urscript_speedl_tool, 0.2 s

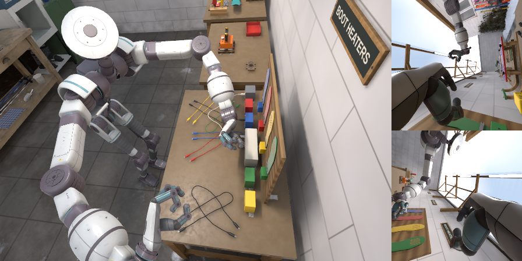R -103 657 248, 89 6 45, -34 -57 75, 10, tips 24 36 133, 26 80 136, 9 55 93. L 108 874 567, 52 6 -85, 68 57 45, 11, tips 24 -36 133, 26 -80 135, 9 -54 92. Base. Camera 1127, -9 78 62, 99 11 0

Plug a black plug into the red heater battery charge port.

speedl(in_tool([0.000, 0.000, 0.000, 0.00, 0.00, 0.00]), a=5) # right
rq_move(233) # right
set_thumb([0.000, 0.000, 0.000]) # right
set_index([0.000, 0.000, 0.000]) # right
set_middle([0.000, 0.000, 0.000]) # right
speedl(in_tool([-0.001, 0.006, 0.001, -0.03, 0.01, 0.00]), a=5) # left
rq_move(232) # left
set_thumb([0.000, 0.000, 0.000]) # left
set_index([0.000, 0.000, 0.000]) # left
set_middle([0.000, 0.000, 0.000]) # left
set_base([0.000, 0.000, 0.00])
